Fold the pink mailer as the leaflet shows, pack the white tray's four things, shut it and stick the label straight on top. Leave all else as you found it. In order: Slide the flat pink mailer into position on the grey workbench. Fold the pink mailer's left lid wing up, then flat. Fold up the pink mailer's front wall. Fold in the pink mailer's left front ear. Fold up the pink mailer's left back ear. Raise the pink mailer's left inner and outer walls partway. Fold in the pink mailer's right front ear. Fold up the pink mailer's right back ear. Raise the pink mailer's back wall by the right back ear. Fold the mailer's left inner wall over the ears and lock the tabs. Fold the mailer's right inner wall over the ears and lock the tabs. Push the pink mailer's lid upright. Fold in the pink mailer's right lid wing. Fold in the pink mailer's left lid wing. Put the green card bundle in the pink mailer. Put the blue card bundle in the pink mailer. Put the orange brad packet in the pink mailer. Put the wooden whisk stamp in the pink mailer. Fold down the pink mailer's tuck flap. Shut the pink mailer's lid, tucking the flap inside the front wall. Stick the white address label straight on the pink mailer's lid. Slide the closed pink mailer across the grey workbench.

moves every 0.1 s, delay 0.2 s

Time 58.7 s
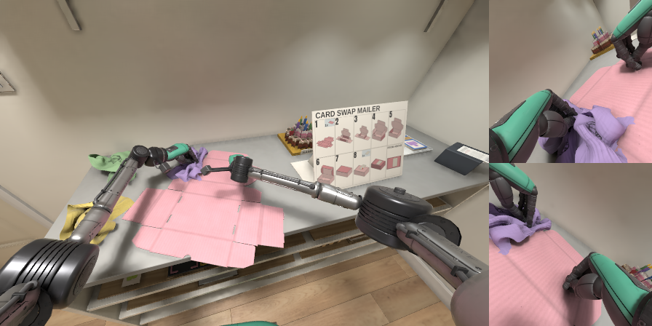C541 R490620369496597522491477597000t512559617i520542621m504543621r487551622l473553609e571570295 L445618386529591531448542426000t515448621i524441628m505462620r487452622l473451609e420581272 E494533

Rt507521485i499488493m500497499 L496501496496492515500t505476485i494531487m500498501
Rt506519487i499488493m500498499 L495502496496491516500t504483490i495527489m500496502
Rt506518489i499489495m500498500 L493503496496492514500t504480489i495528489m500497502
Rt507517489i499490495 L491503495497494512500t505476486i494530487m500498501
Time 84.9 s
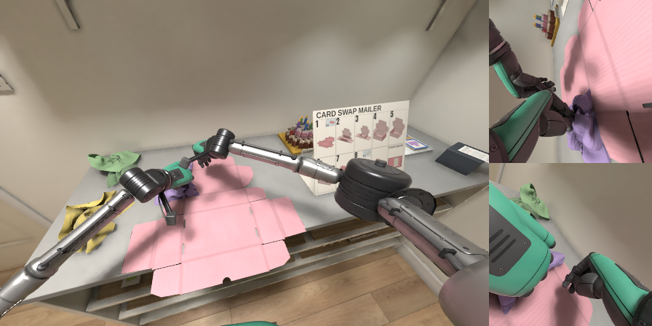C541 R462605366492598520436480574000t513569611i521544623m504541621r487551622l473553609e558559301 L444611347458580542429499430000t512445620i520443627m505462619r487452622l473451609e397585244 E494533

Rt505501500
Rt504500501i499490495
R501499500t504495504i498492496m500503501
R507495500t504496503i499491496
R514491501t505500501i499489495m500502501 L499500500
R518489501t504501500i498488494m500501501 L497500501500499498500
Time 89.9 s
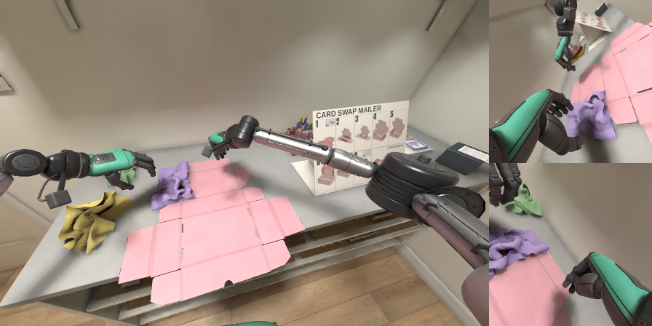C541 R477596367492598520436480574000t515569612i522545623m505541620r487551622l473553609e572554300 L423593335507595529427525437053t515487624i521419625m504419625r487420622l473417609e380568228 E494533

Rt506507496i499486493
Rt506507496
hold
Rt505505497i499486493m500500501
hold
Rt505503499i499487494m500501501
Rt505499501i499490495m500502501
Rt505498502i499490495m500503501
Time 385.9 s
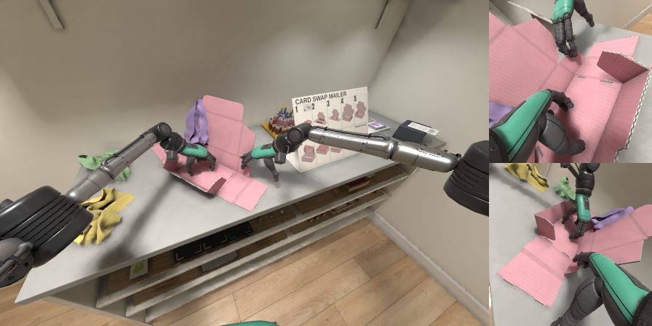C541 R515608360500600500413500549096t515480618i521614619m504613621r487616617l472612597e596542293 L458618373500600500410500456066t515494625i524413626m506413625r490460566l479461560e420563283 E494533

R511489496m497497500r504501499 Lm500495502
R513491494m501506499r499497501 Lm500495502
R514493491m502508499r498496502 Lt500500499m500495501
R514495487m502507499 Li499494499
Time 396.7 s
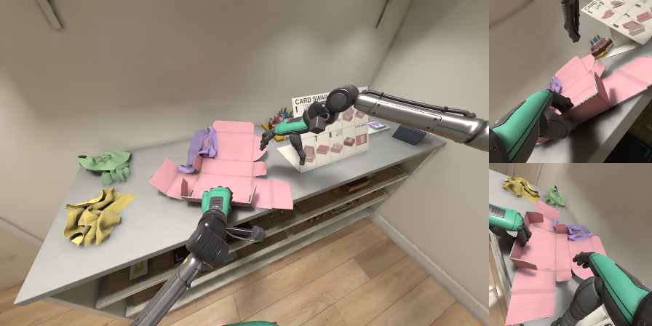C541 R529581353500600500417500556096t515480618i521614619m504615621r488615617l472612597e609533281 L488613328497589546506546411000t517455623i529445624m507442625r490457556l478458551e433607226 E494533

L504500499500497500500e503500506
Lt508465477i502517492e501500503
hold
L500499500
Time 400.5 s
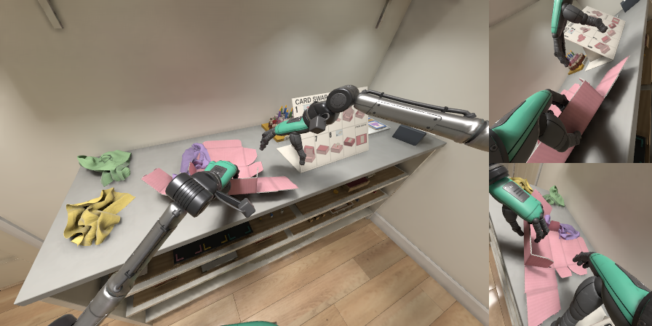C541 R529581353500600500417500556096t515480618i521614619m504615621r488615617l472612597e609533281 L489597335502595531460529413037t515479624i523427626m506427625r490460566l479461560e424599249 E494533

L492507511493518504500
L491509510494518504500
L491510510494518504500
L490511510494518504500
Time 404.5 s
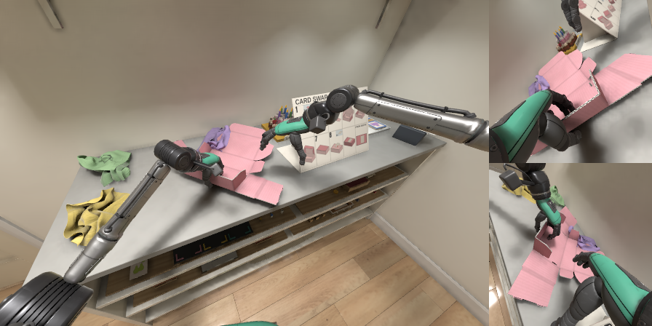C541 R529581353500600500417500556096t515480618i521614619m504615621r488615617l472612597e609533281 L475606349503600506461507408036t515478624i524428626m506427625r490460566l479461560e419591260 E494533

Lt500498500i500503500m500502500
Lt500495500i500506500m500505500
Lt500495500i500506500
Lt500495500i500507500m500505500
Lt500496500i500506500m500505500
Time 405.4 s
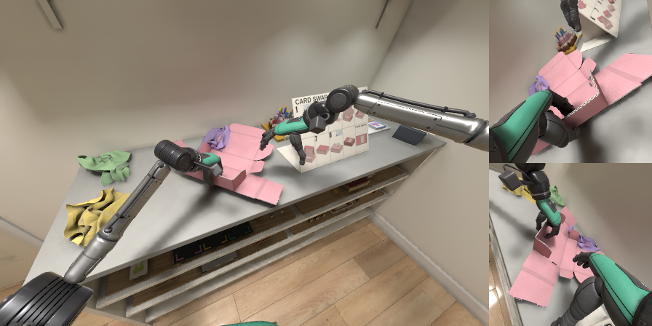C541 R529581353500600500417500556096t515480618i521614619m504615621r488615617l472612597e609533281 L475606349502600506460507409015t515469624i524441626m506438625r490460566l479461560e419591260 E494533

Lt500497500i500506500m500505500
Lt500501500m500505500
Lt500501500m500505500
Lm500505500
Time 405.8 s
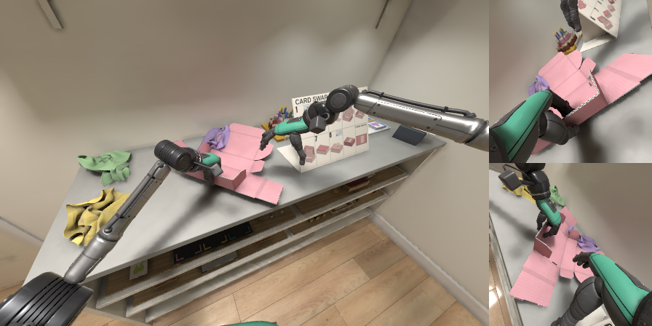C541 R529581353500600500417500556096t515480618i521614619m504615621r488615617l472612597e609533281 L475606349502600506460507409006t515467625i524448626m506444625r490460566l479461560e419591260 E494533

Lt500493499i499503499m500501499l500500499
Lt501480493i497508496m499506496r500500498l500500498
Lt503467485i495516492m499512492r500500497l501500497
Lt506460478i493522489m499516490
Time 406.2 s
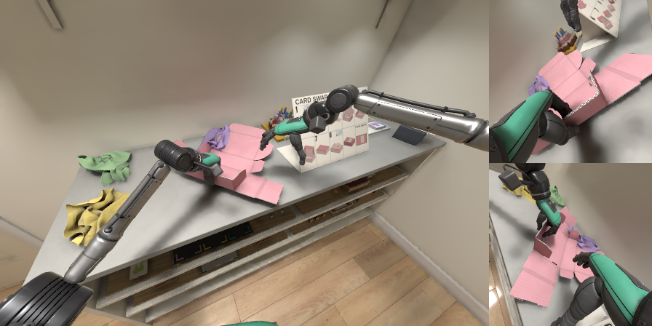C541 R529581353500600500417500556096t515480618i521614619m504615621r488615617l472612597e609533281 L475606349502600506460507409000t515465624i523450625m506449624r490460565l479461559e419591260 E494533

Lr500500497l501499497
Lr500500497
L500502497502499499500t505460477m499513492r500500497l500500498
L500505492505498498500m499512493r500500497l500500498
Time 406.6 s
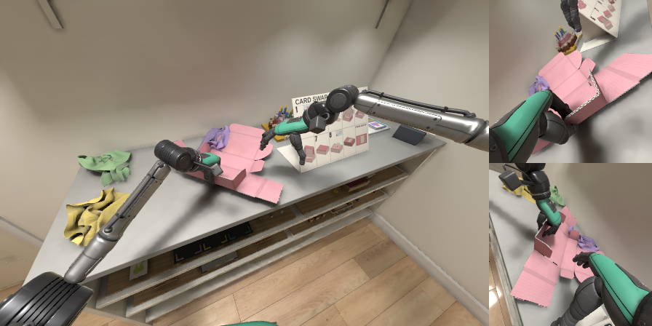C541 R529581353500600500417500556096t515480618i521614619m504615621r488615617l472612597e609533281 L475606349502600506460507409000t515464624i524452625m505452622r490459562l479460556e419591260 E494533

L501510486509495497500
L504513481511493497500m499512492r500500497l500499498
L508516478512491497500
L511517477512488497500r500499497l500499498
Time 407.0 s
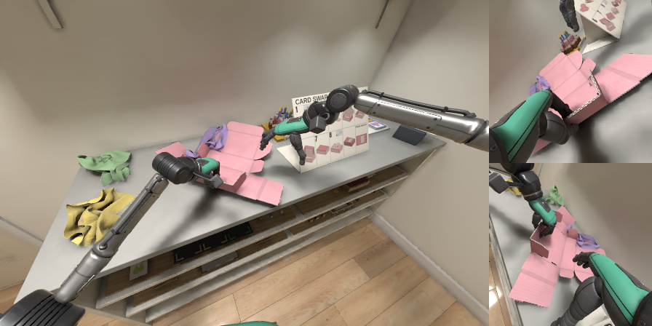C541 R529581353500600500417500556096t515480618i521614619m504615621r488615617l472612597e609533281 L476610344506598517467518407000t515464624i524452625m506452623r490459560l479460554e417596250 E494533

L514515478510487497500
L515510480507487499500
L516505483504487500500r499499498l500499499
L516502486502486501500
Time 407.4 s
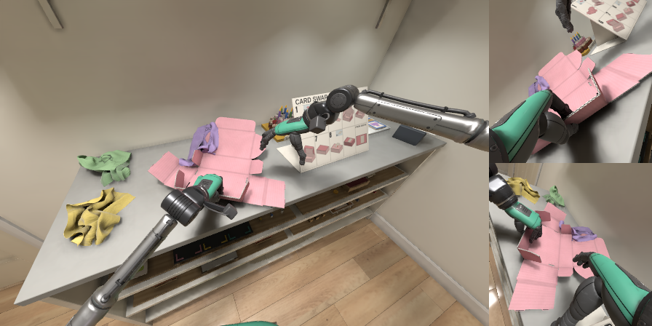C541 R529581353500600500417500556096t515480618i521614619m504615621r488615617l472612597e609533281 L481615336505595532484532407000t515464624i524452625m505452623r490458557l478459552e422603236 E494533

L515501488501487501500
L513501491500489501500e518504500
L510500493500491500500e510501505
L507499496500493500500e505500507
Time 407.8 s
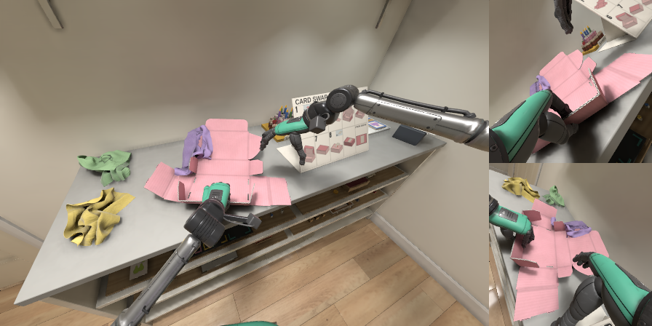C541 R529581353500600500417500556096t515480618i521614619m504615621r488615617l472612597e609533281 L487616331499594534501534406000t515464624i524452625m505452623r489457556l478458551e432606232 E494533

L504499498500496500500e503499506
Le501499504
hold
hold
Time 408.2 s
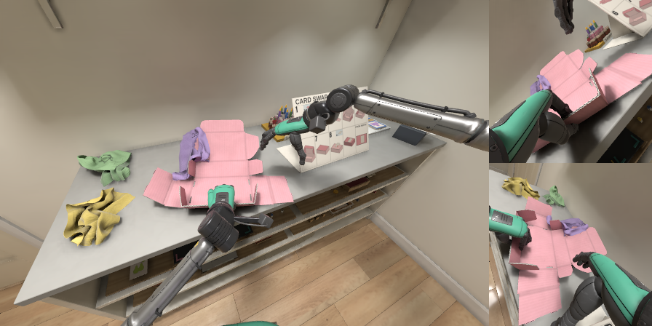C541 R529581353500600500417500556096t515480618i521614619m504615621r488615617l472612597e609533281 L489615330497594534507534406000t515464624i524452625m505452623r489457556l478458551e433606234 E494533

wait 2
Rt500501501i499499501m500494501r500499500
Rt499503502i497497502m500473499r500483503l500494504
Rt500506504i496494504m501441480r500444492l502468510
Rt500508504i495493503m502440459r502431463l506436494
Rm502463457r503450452l507438464
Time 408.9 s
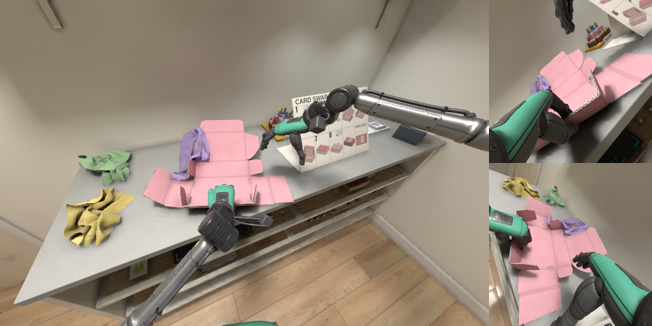C541 R529581353500600500417500556096t515481620i519612621m504594621r488602619l472607600e609533281 L489615330497594534507534406000t515464624i524452625m505452623r489457556l478458551e433606234 E494533

Rt500503501r502483462l504466454
Rl501493470
Rr500500494l500500490 Li492521488m499512493
Rt500502501i500497501r500500497l501500497
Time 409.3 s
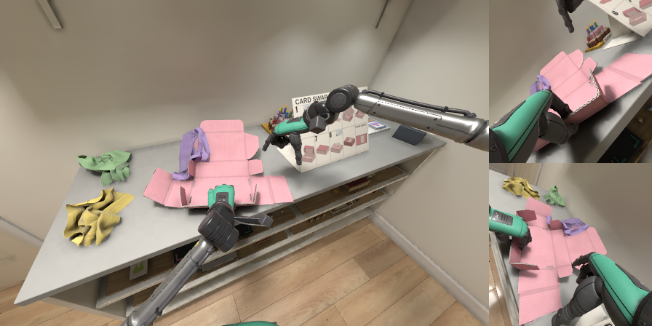C541 R529581353500600500417500556072t515488623i515606623m506544575r490540570l478539565e609533281 L489616330497594534507534406000t515464624i524452625m505452623r489457556l478458551e433606234 E494533

R494506500500499500500t500511501i500487502
R485516501500496499500t500515501i500482498
R476528503500492499500i500485495
R469536504501489500500i500488486
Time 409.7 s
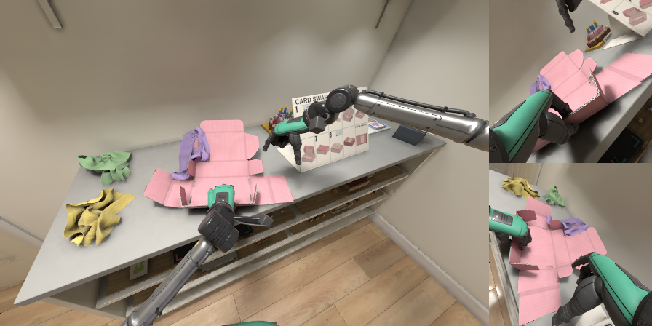C541 R527583353500600500416500555062t515493624i515597625m506543575r490540566l479539559e607534283 L489615330497594534507534406000t515464624i524452625m506451623r489457556l478458551e433606234 E494533

R464540504501488500500i501491485e475514521
R462541504501488500500t500500497i500497492e471515522
R464539504501489500500t500505493i500498496e470517520
R468536503500490500500t500511485i500499499e471519516
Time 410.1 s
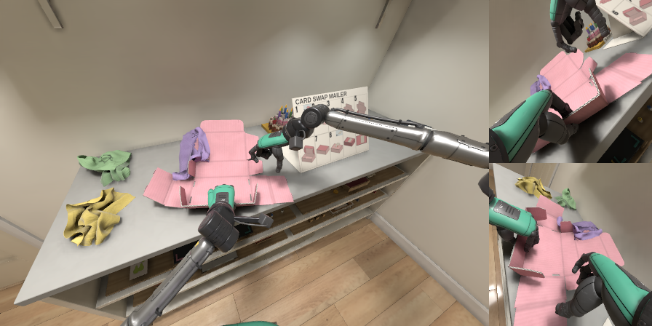C541 R514598354501600500409501541042t515504624i516579609m506543575r490540566l479539559e597540291 L489616330497594534507534406000t515464624i524452625m507452623r489457556l478458551e433606234 E494533

R476528502500492501500t501513491i500496499m500500499e477516511
R486523501501495501500t501514501i502489496m500500497r500501498l500500498
R494519500501498500500t499497501i500501500m500501500r500501500l500500501
R498516501t500498494i500502500m500500501l500500501
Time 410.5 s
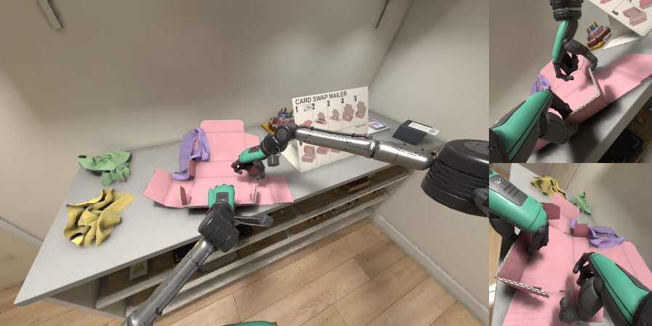C541 R503611355500600500404500528028t516517613i516576608m506543574r490540566l479539559e587546296 L489615330497594534507534406000t515464624i524452625m507451623r489457556l478458551e433606234 E494533

R499516500t500497491i499506502r500500501
R500516500
R500516500
R500516500
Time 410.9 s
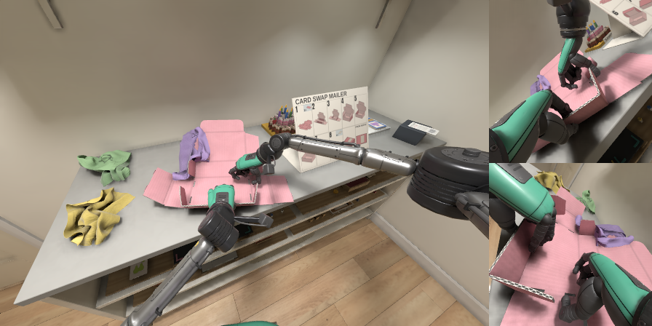C541 R501619355501600500404501528028t516517608i516577608m506543574r490540566l479539560e585550297 L489615330497594534507534406000t515464624i524452625m507451623r489457556l478458551e433606234 E494533

R500512500
R501507499
R501506499t500499500
hold
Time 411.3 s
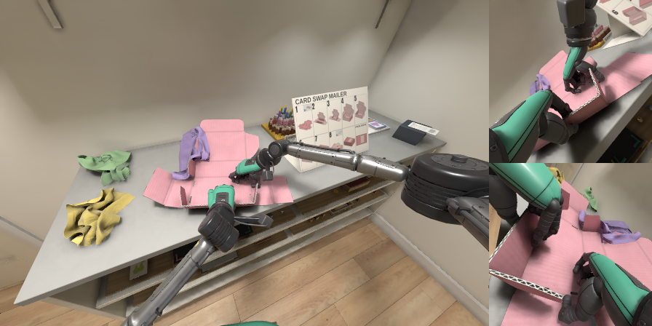C541 R501623356500600501404500528029t516517607i516577607m506543574r490540566l479539560e585552297 L489616330497594534507534406000t515463624i524452625m507451623r489457556l478458551e433606234 E494533

Rt500499500
Ri500501501
Lt503476490i495512494m499507496
Rt500499500i500502501 Lt500498500i500501500m500501500
Lt500501500i502499500m500499500
Lt500501500i503499500m500498500
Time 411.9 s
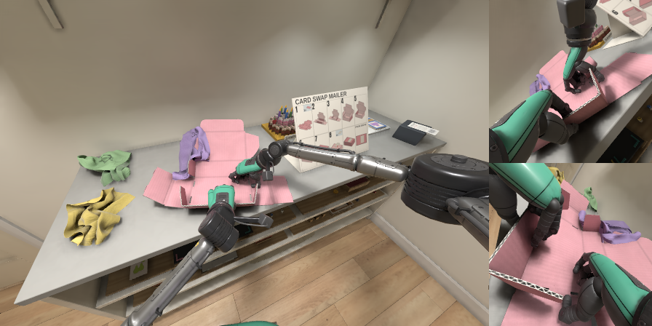C541 R501623356500600501404500528029t516517607i516577607m506543574r490540566l479539560e585552297 L489616330497594534507534406000t515464624i521451625m507451623r489457556l478458551e433606234 E494533

Ri499502501 L500499500t500500499i501497500m500498499
Rt500498500 Lt500501499i502493502m500497500
Lt500505499i502486500m500491501r500501502l500501501
Rt500498501 Lt500512500i501479499m500485502r500502506l501502505
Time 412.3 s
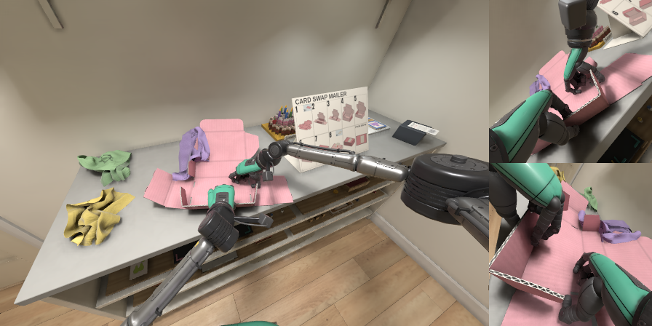C541 R501623356500600501404500528029t516517607i516577607m506543574r490540566l479539560e585552297 L489615330497594534507534406002t515468625i523451625m507449623r489457556l478458551e433606234 E494533

Lt500514500i500481499m500482501r500501504l500501504
Lt500507500i499488500m500487501r501503504l501502504
Ri499502501 Lt500501500r501502504l501502503
Ll501501503
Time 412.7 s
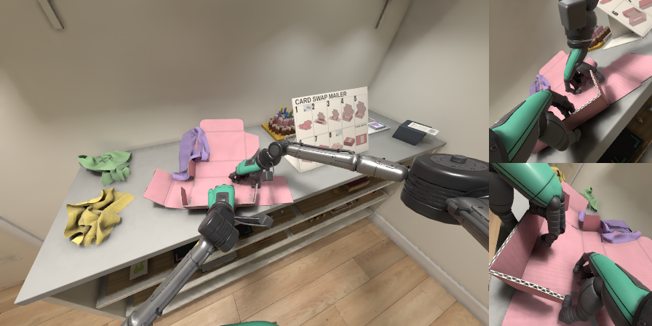C541 R501623356500600501404500528029t516516607i516578607m506543574r490540566l479539560e585552297 L489615330497594534507534406034t515480624i525430625m507432625r490459560l478460555e433606234 E494533

Lm499499500r500500503
Rt501498500 Lr500500503l500500502
Lr499499503
Lr499499503l500500501
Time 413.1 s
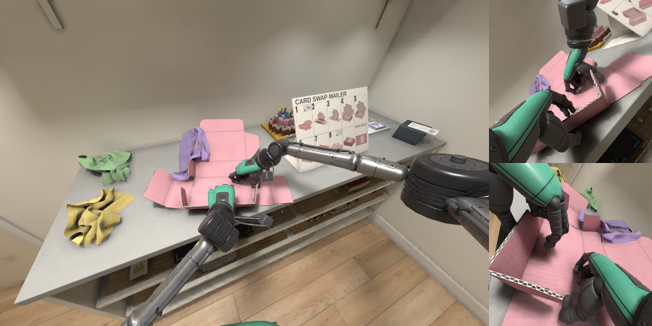C541 R501623356500600501404500528029t516516607i516578607m506543574r490540566l479539560e585552297 L489615330497594534507534406037t515479624i524428625m506427625r490461565l479461559e433606234 E494533

Lr500499501
Ri499503501 Lr500500499
hold
L500501501
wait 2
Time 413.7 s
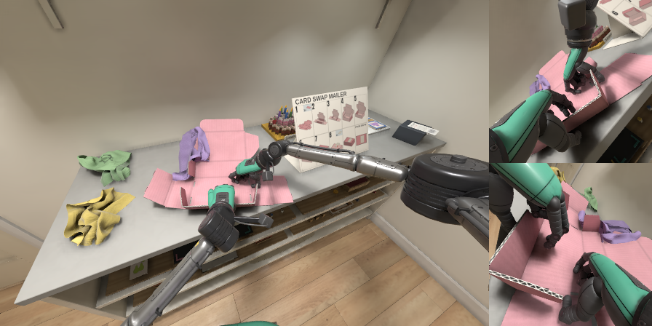C541 R501623356500600501404500528029t516516607i516578607m506543574r490540566l479539560e585552297 L489616330497594534507534406037t515479624i524428625m506427625r490460566l479461559e433606234 E494533

Rt501497500
hold
Ri499502502 L500499500
L500490497
L500480493
Rt501498500 L501472490e498497509
L501469489e498496512
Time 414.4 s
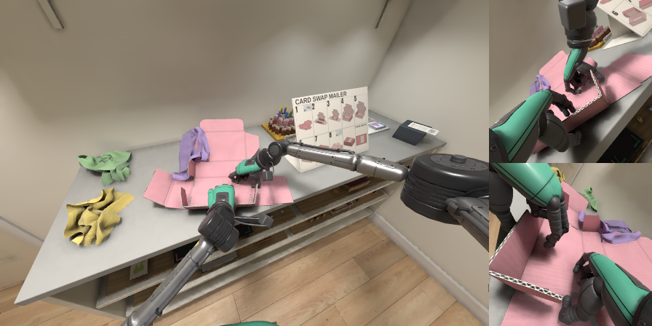C541 R501623356500600501404500528030t516516607i516578608m506543574r490540566l479539560e585552297 L489613329497594534507534406037t515479624i524428625m506427625r490460566l479461559e434606235 E494533

L499471491498504502500
L499477494497509502500
Ri500502501 L499486498498507502500
hold
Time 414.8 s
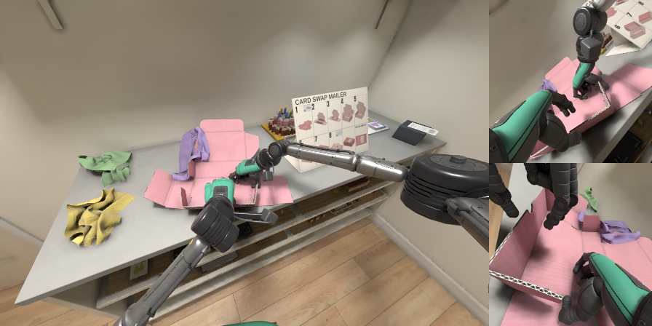C541 R501623356500600501404500528030t516516607i516578608m506543574r490540566l479539560e584552297 L489601325497594533503533406037t515479624i524428625m506427625r490460566l479461559e432605239 E494533

L500499501500501500500
Rt501499500
hold
Ri499501501 Lt500503500i500497500m500498500
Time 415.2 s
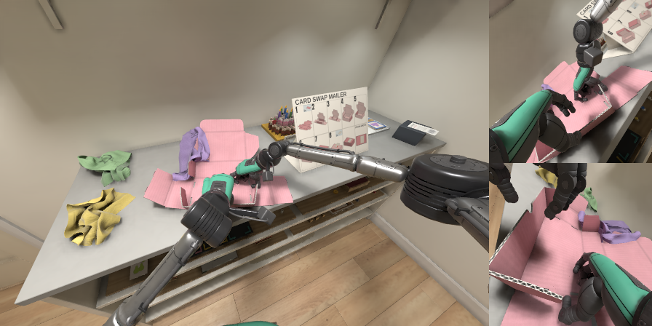C541 R501623356500600501404500528030t516516607i516578608m506543574r490540566l479539560e584552297 L489599325498595532498532405037t515479624i524428625m506427625r490460566l479461559e432605240 E494533

L498499502498506501500t500508500i500491500m500492500
L496498504496514503500t500513500i500487500m500487500
L495497506495518503500t500515500i500485500m500485500
L495498506495519503500
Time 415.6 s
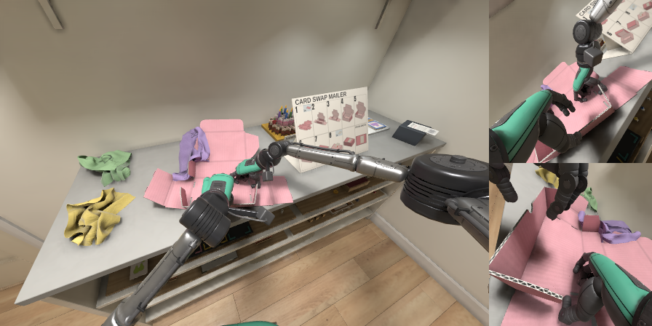C541 R501623356500600501404500528030t516516607i516578608m506543574r490540566l479539560e584552297 L488599325498595531492531405047t515484624i524422625m506422625r490460566l479461559e429604241 E494533

Ri500501500 L495498506496519503500
L495499506496519503500
L495499507495519503500
Rt501499500 L495500507495518504500
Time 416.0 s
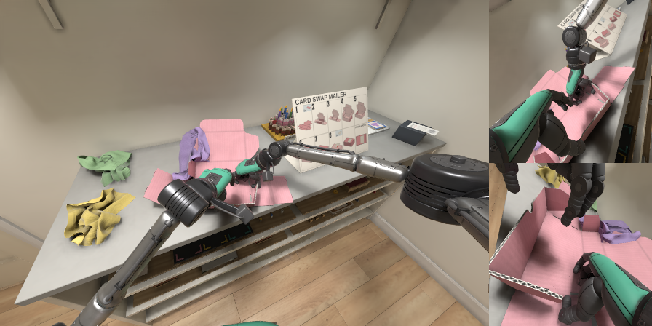C541 R501623356500600501404500528030t516516607i516578608m506543574r490540566l479539560e585552297 L486598327501597525465524409072t515497624i524409625m506409625r490460566l479461559e422600245 E494533

L494500508495518503500
L494500508495519503500
L494501509496519503500
Ri500500501 L493503510496519503500
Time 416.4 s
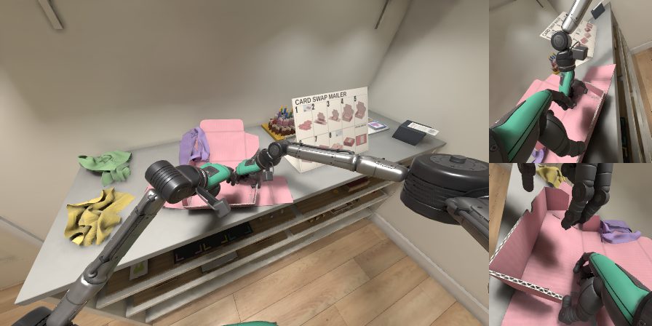C541 R501623356500600501404500528030t516516607i516579607m506543574r490540566l479539560e584552297 L484598330502598518441515420073t515497624i524409625m506409625r490460566l479461559e417596251 E494533

L492504511495518503500
L492505512495518503500
L491508513495519503500
Ri500500501 L489510515495519503500
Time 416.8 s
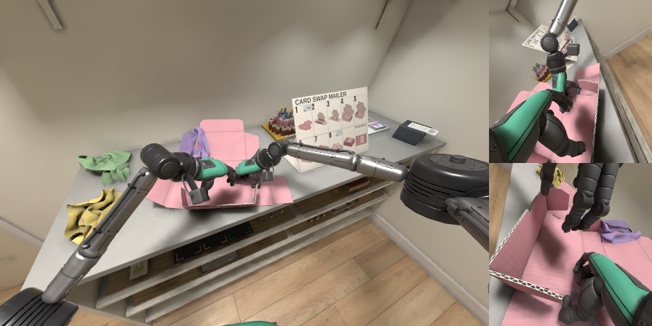C541 R501623356500600501404500528030t516516607i516578607m506543574r490540566l479539560e584552297 L481599333501599511422507438073t515497624i524409625m506409625r490460566l479461559e414591257 E494533

L487513518495518504500
Ri500499501 L485515520496518504500
L484515522496519503500
L484514522496518503500
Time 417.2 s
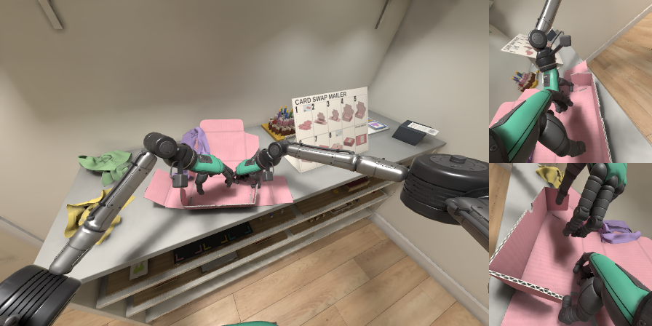C541 R501623356500600501404500528030t516516607i516578608m506543574r490540566l479539560e585552297 L476604339497600505408499461073t515497624i524409625m506409625r490460566l479461559e415585265 E494533

L486514518496516503500
L490514513497512502500
L494515507499507501500
L498516503
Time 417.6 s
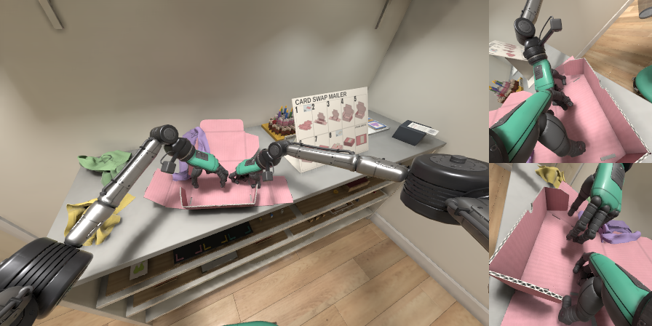C541 R501623356500600501404500528030t516516607i516578608m506543574r490540566l479539560e585552297 L470610347494600500401494486073t515497624i524409625m506409625r490460566l479461559e419579273 E494533

Rt501500500 L500517501
Ri499499500 L500516501
L500517500
L500516500
